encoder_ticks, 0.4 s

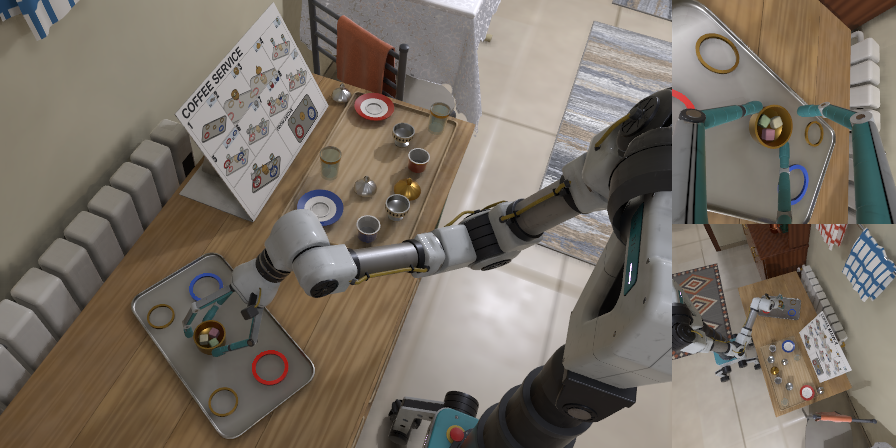R joints 23 6 -43 99 18 -69 65, 624 101 52, 48 45 -75, 86 -39 32, 58, tips 0 -40 199, 23 14 198, -33 20 200. Torso joints 387. Base. Camera 263 473 1049, 18 -57 -80, -93 -37 5
2307,2122,1563,3174,2247,1264,2785,58,0,-40,199,23,14,198,-33,20,200,387,0,0,2048

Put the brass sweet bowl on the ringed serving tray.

2307,2122,1563,3174,2247,1264,2785,73,0,-48,199,35,20,199,-40,24,200,387,0,0,2048
